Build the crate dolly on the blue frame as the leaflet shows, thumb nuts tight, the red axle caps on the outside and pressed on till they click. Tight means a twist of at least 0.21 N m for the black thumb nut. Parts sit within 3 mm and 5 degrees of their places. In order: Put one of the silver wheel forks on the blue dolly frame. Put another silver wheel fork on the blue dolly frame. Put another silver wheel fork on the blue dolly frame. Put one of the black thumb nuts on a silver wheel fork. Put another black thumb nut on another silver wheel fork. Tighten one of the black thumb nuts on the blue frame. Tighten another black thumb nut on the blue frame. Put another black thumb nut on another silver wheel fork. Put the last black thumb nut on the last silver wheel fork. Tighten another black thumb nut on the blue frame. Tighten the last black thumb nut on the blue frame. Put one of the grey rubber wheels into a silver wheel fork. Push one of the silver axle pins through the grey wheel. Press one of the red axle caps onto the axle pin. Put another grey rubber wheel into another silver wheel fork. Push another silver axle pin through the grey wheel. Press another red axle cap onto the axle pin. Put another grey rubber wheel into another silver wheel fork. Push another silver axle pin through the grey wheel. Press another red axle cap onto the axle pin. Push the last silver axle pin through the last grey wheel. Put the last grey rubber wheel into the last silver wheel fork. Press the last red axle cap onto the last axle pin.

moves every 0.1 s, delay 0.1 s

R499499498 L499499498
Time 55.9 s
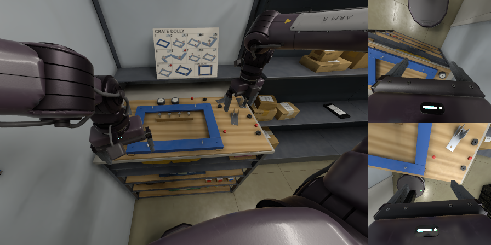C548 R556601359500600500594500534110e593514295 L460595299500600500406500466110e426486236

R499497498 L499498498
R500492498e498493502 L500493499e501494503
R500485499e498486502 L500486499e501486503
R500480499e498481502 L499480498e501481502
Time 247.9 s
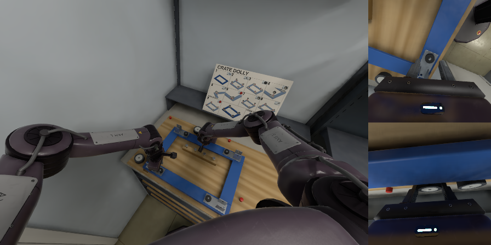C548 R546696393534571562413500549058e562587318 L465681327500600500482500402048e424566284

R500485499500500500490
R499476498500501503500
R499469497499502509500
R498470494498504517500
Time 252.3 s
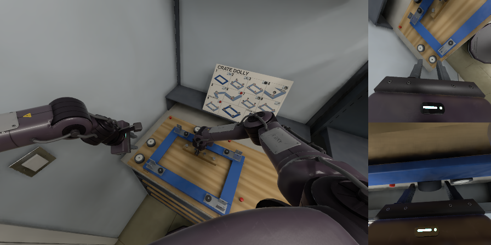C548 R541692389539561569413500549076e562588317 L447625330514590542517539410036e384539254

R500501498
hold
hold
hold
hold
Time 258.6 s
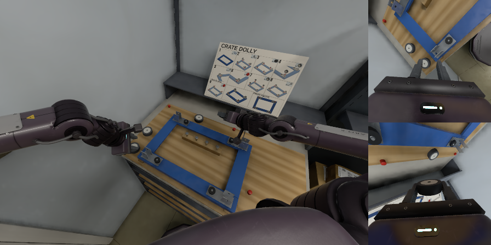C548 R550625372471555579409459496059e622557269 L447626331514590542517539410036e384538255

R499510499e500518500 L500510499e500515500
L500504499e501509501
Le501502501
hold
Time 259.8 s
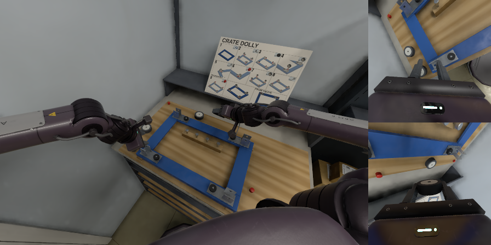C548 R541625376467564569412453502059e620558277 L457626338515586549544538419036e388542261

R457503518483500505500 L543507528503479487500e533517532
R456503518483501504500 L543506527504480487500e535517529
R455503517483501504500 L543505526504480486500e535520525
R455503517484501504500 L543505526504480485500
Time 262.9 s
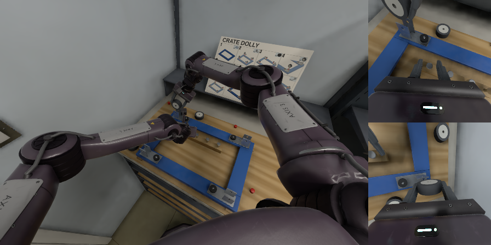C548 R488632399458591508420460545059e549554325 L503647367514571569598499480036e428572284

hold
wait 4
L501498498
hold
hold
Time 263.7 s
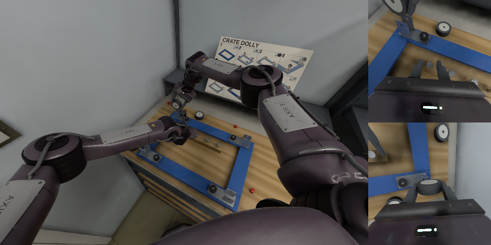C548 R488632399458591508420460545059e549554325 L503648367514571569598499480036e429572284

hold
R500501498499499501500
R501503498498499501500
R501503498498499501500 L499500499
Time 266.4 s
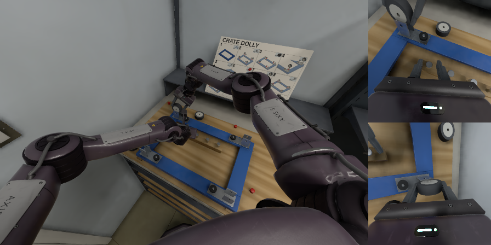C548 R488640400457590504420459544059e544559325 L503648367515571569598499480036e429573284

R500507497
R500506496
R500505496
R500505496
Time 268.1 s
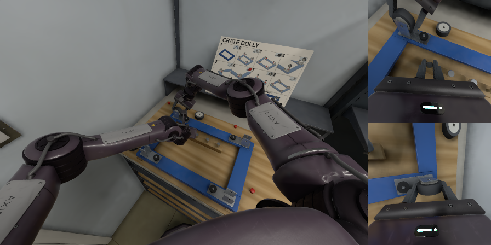C548 R488646400456590504420459544059e542563324 L503648367514571569598500480016e429572284

L499483499
L499483499
L499485499
L500488498
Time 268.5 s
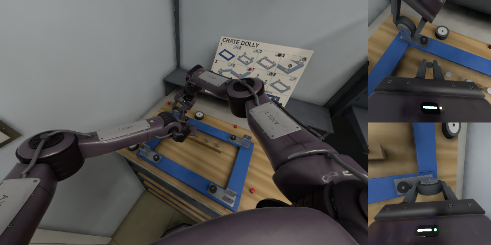C548 R488646400456590504420459544059e542563324 L503643367515571569598500480016e428570284

R500499497 L500492498
L499495499
hold
hold
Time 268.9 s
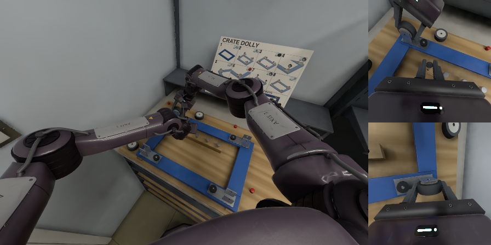C548 R488646400456590504420459544059e541563324 L503639367514571569598499480016e427569284

hold
Le505493502
L500499498e509479505
Le513471506
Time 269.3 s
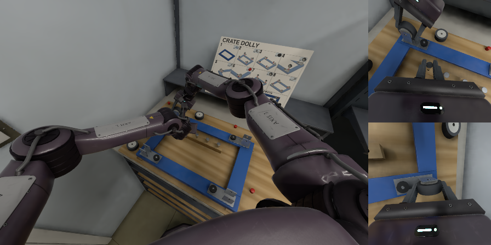C548 R488646400457590504420459544059e542563324 L503639367514571569598499480016e428567284

Le516471504
Le517473504
Le519473502
Le519477501
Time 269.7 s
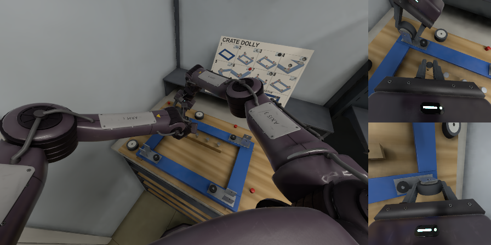C548 R488646400456590504420459544059e542563324 L503639367514571569598499480016e433554286

hold
hold
R500498496
hold
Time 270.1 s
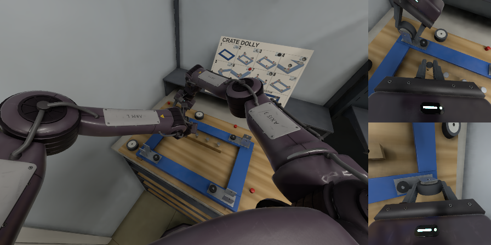C548 R488646400456590504420459544059e541563324 L503639367514571569598500480016e438548286

hold
L499496499500496497500
L498493499500491493500e492511500
L495494500500486488500e487517500
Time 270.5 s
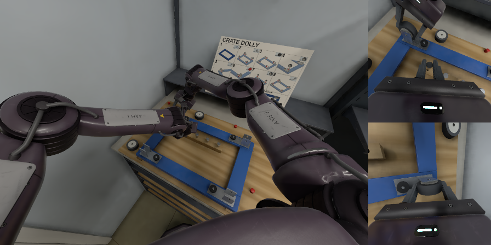C548 R488646400456590504420459544059e542562324 L503638367514570570599496484016e437548286

L493496502501481484500
L491497503501477481500
L490497504501476479500
L489498505501476478500
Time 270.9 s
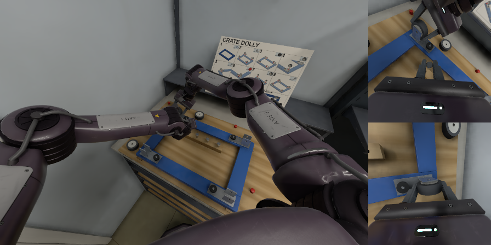C548 R488646400457590504420459544059e542562324 L500637369510567574595471514016e432555286

L489499504502476478500
L489499504503477478500
L488498505503477477500
L489498505503477477500
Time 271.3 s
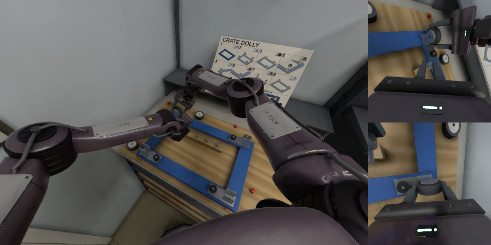C548 R488646400456590504420459544059e542562324 L495636371504562578569442543016e427565284

L488499504504478477500
L489499504505479476500
L489499505505479476500e495517494
L488499505505479475500e496515494
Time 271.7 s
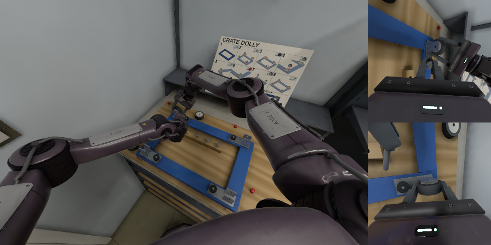C548 R488646400456590504420459544059e542562324 L491636374499557582526421556016e422574281

L489499504506479475500
L489499504506480475500
L489499504506481475500
L491500503506482477500
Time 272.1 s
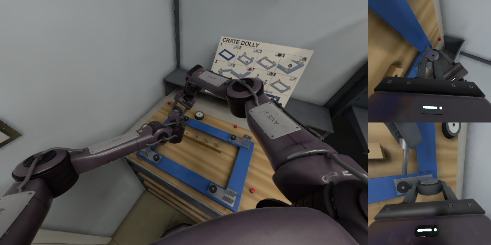C548 R488646400456590504420459544059e542563324 L486637377493552585476416550016e420582278

L493502502506484479500
L496504501505488484500
L498505499504493489500
L499503498502497494500
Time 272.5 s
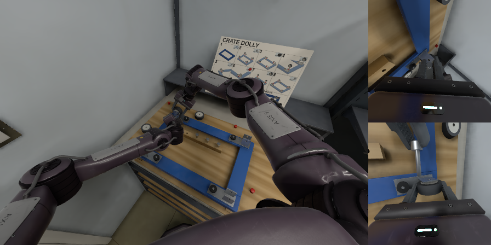C548 R488646400457590504420459544059e542563324 L483638378489548587444425535016e421588276

hold
L499499499
hold
L499500499
L496503502501500500500
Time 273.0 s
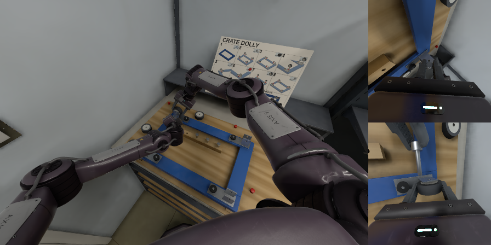C548 R488646400457590504420459544059e542563324 L483639378489548587441426533016e421589275

L493507506501499500500
L492508507
L492508506
L493506504501500500500
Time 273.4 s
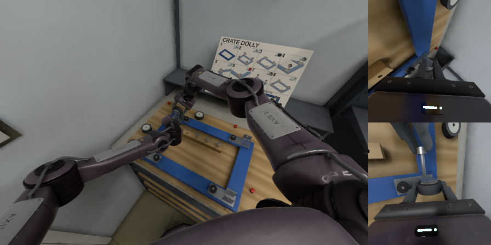C548 R488646400457590504420459544059e542563324 L481642381489547587441426532016e422589275

L495505503
L497503502
L499501502
L500499501
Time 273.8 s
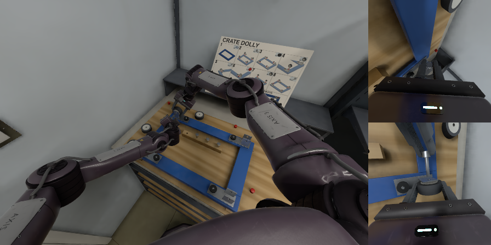C548 R488646400457590504420459544058e542563324 L479645383489547588441426532016e423589276

L500498500
hold
L500499499
hold
hold
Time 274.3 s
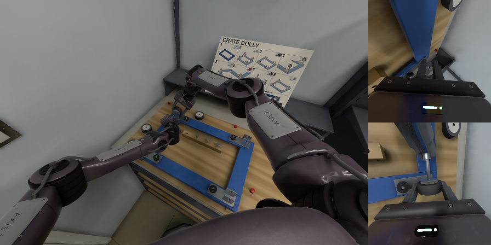C548 R488646400457590504420459544058e542563324 L479645384489547588441426532016e423589276

L500498499
L500498500
L500498501
L501499501
L501499501
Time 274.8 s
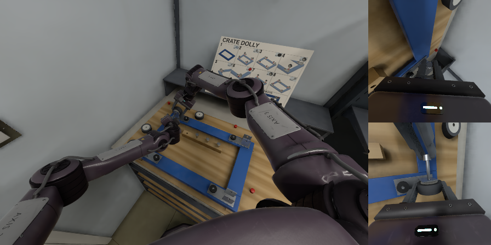C548 R488646400456590504420459544058e542563324 L479645385488547588441426532016e424589276

L501499501
R500498495
hold
hold
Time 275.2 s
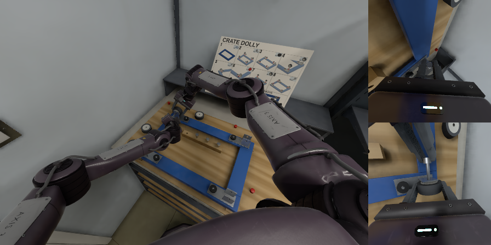C548 R488646399456590504420459544058e542562324 L480645386488547588441426532016e425589276

hold
L500499500
R501499497 L501499501
L501498501
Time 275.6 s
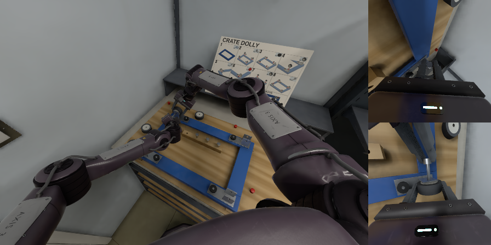C548 R488646400457590504420459544058e543562325 L480645386488547588441426532016e426590276

R500499496 L501498501
hold
hold
hold
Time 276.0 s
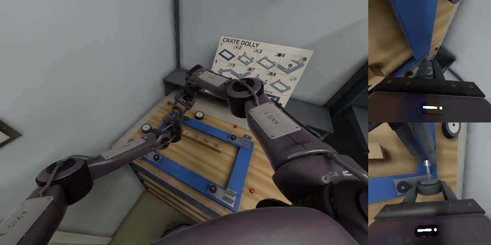C548 R488646400457590504420459544058e542563324 L481645387489547588441426532016e427589277

L500499501
L502499503
L503499504
L503499504
L502499503
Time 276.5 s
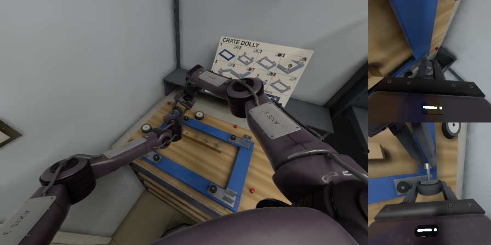C548 R488646400457590504420459544058e542563324 L482645389488547588441426532016e429589277

L501498503
L501498502
L501498502
L501499502
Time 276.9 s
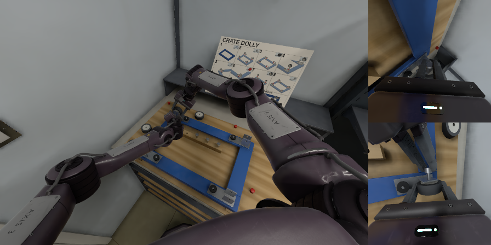C548 R488646400457590504420459544058e542563324 L483645391489547588441426532016e431589278

L501499501
hold
L500498499
hold
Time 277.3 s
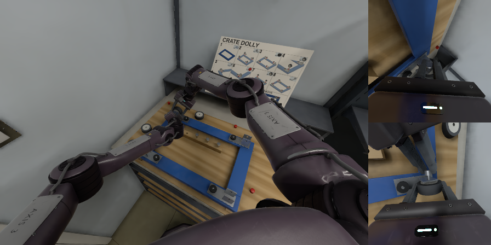C548 R488646400456590504420459544058e542563324 L483645392488547588441426532016e433589278

hold
L501499500
L502499502
L502498503
L501498502
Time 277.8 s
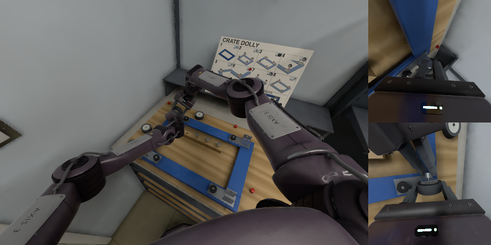C548 R488646400457590504420459544058e542563324 L484645393489547588441426532016e435589278

L501498502
hold
L500499500
hold
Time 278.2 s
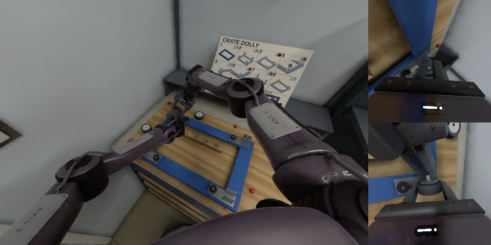C548 R488646400457590504420459544058e542563325 L485645394488547588441426532016e437589279

hold
hold
R500499496500500500517
hold
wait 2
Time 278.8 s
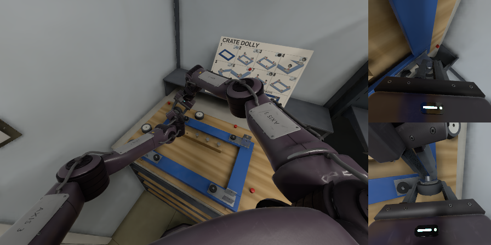C548 R488646400456590504420459544062e542563325 L485645394488547588441426532016e437589279

hold
hold
R502495496
R505487496
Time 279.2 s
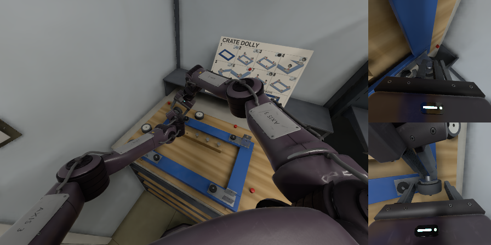C548 R488646400456590504420459544075e542563325 L485645394488547588441426532016e437589279

R508477496
R509468495500501499500
R515468494502503495500
R525477492504505490500
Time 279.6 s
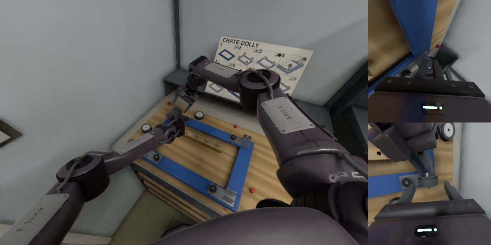C548 R492635399458591506420460545075e549557325 L484645394488547588441426532016e437589279

R535486491506506486500
R542492490507507485500
R546496489507508485500
R549498489507508486500e526490493
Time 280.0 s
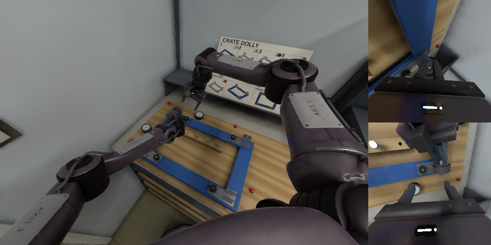C548 R508630396478596518418472550075e565550324 L484645394488547588441426532016e437589279

R550499489507507486500
R551500489507507486500
R551500488508507486500
R552499488508507485500
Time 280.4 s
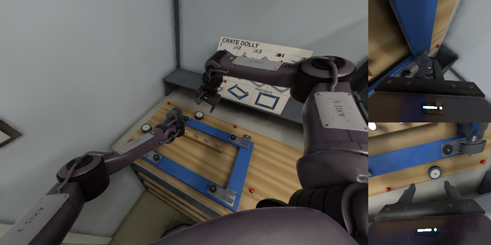C548 R531630391502595530419483557075e578546319 L484645395488547588441426532016e437589279

R551499489508507485500
R550499489508508486500e515497491
R550500489508508486500
R549502489509507486500
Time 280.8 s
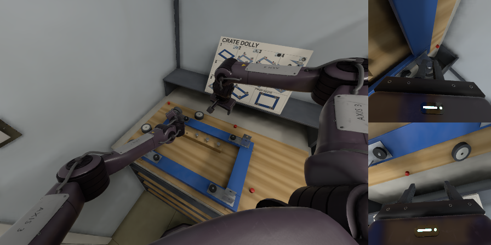C548 R553630387526588540424493564075e588545314 L484645395488547588441426532016e437589279

R546508490509507486500
R542516491509507486500
R531524492508506488500
R517532495506504492500
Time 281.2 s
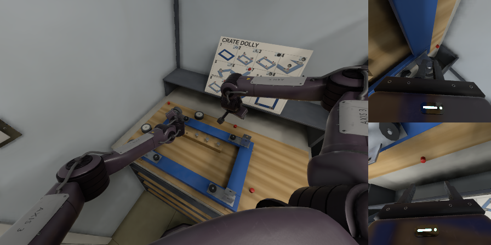C548 R573635383547575547430499572075e593547311 L484645395488547588441426532016e437589279

R507532497503502495500
R501525498
R499515499
R500506498
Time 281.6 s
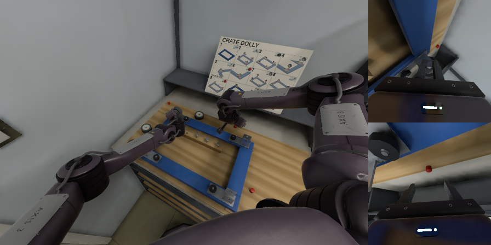C548 R576648382553569549432500573075e589553314 L484645394488547588441426532016e437589279

hold
hold
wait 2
R499499500
R499499501
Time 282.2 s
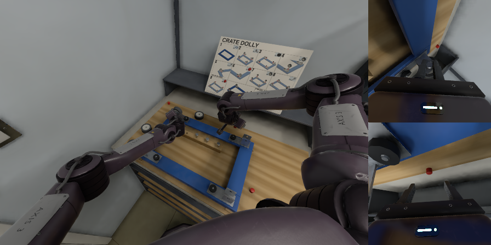C548 R576649382553570549432500573075e589554315 L484645395488547588441426532016e437589279

R499499501
hold
hold
R500507498500500500460
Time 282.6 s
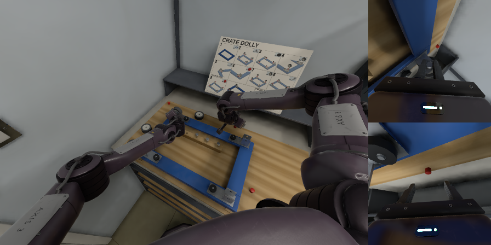C548 R576649383553570549432500573075e588554315 L484645395488547588441426532016e437589279

R500514498e496511502
R500516499e498515501 Le505497502
R500514499
R500512498501500500500
